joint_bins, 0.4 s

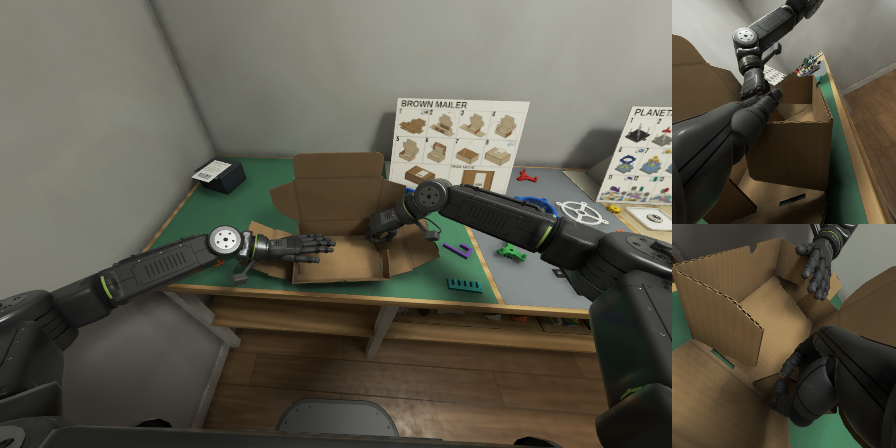R joints 74 43 -86 93 101 -53 -54, 521 -98 40, 14 0 -99, -4 100 0, 0, tips 14 31 90, 16 42 91, 5 38 53, -8 35 47, -18 35 43. L joints 46 57 -68 108 121 -34 -58, 441 87 30, 0 -49 -87, -28 84 -47, 25, tips 47 -87 63, 23 -120 81, 4 -129 86, -15 -122 82, -33 -103 71. Torso joints 657. Base. Head 2 47. Camera 132 3 527, 68 2 -73, 4 -100 0

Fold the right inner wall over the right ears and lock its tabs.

128 128 128 128 128 128 128 0 128 128 128 128 128 128 128 128 128 128 128 128 128 128 128 126 114 134 102 134 116 114 77 129 128 128 128 128 128 128 128 128 128 128 128 128 128 128 128 128 128 128 128 128
